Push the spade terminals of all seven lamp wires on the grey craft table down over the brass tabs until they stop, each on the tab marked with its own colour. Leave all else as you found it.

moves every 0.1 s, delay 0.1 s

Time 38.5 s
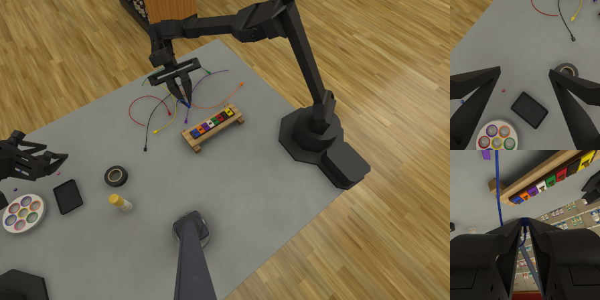C563 R473638354545562435589475538008 L390633316517582554594503465066

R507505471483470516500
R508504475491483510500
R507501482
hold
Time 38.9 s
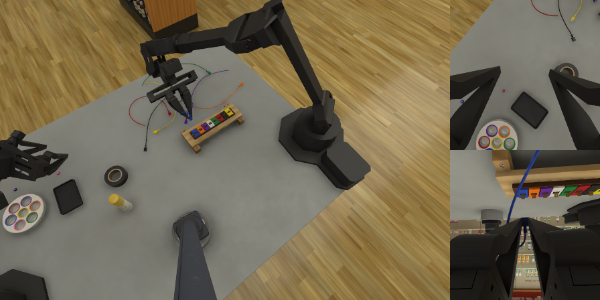C563 R475642347554558439579492561008 L390633316517582554594503465066

R501492496
hold
hold
hold
R500492497501498505500
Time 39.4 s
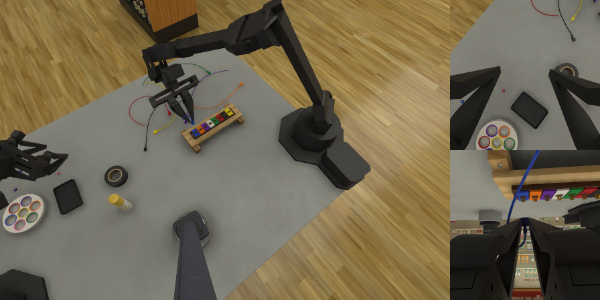C563 R476643345554557439578492562008 L390633316517582554594503465066

R501496495502498506500
R502499493502497506500
R502500492502497506500
R501503493501498504500
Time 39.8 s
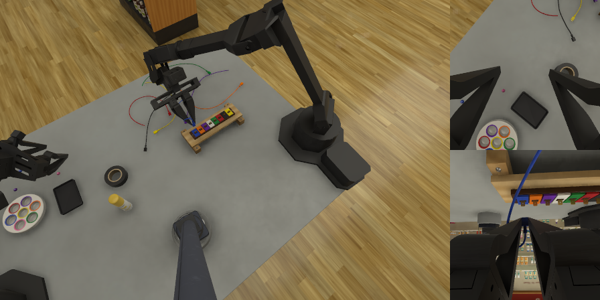C563 R477646345554559440578492563008 L390633316517582554594503465066

R501505494
R500503496500499502500
hold
hold
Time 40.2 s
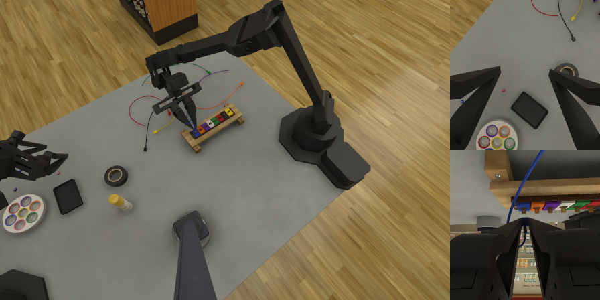C563 R477648344554560441577493563008 L390633316517582554594503465066

hold
R499498496
R499499495499499501500
hold
hold
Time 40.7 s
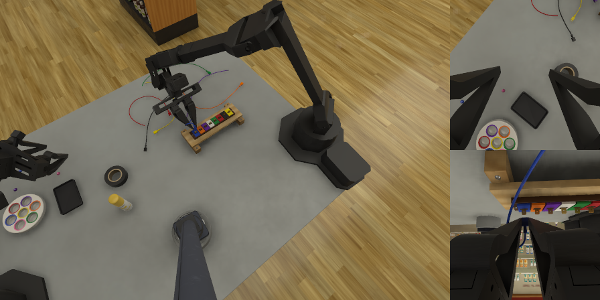C563 R477649343554560441577493563008 L390633316517582554594503465066

hold
hold
R499499497
R499503498500499501500
R501510501502498500500
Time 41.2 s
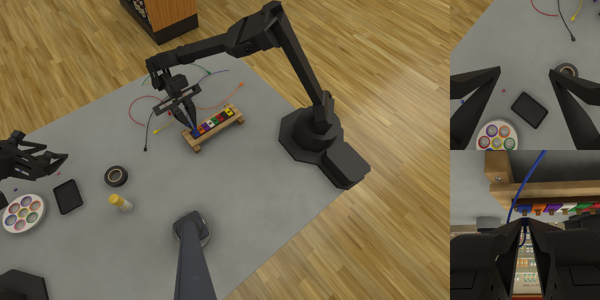C563 R477650343554560441577493563009 L390633316517582554594503465066

R503515502503498499500
R502510501502498500500
R501504499501498500500
R501503499
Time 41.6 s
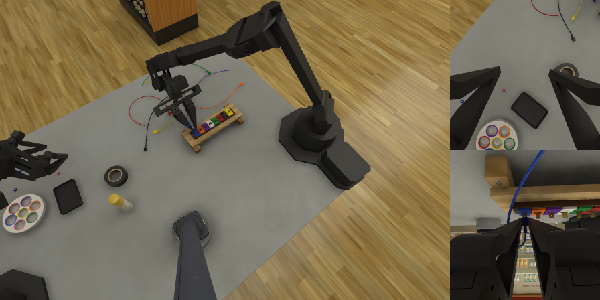C563 R477650343554560441577493563008 L390633316517582554594503465066

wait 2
R499496500500500502510
R497491501501500504506
R498487499505500508500
R499483498511500512500
R499480497516500516500
